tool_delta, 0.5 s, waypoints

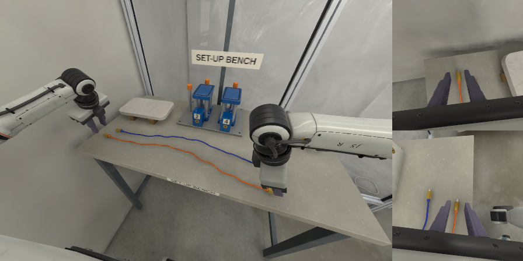R 246 381 187, 45 89 1, -36 19 -91, 36. L -441 380 459, -36 89 28, 33 -16 93, 36. Camera 1275, 0 66 75, 100 0 0

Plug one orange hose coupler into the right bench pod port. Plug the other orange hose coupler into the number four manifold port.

R477499554481501491500 L475501552516500510500
